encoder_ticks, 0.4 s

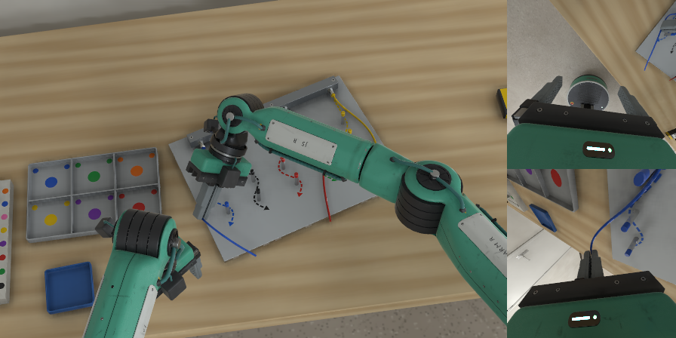R joints 82 17 -78 36 -57 85 -150, 790 -113 872, -13 71 -69, -32 -69 -64, 2. L joints 109 21 -96 80 -73 94 -121, 645 72 1024, 0 0 -100, 0 -100 0, 110. Torso joints 518. Camera 111 292 2277, 41 -33 -85, -70 -71 -6
2980,2247,1166,2454,1401,3012,347,2,3288,2290,961,2957,1217,3123,666,110,518

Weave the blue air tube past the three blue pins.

3028,2239,1098,2448,1332,3135,294,0,3288,2289,961,2957,1217,3123,666,110,518
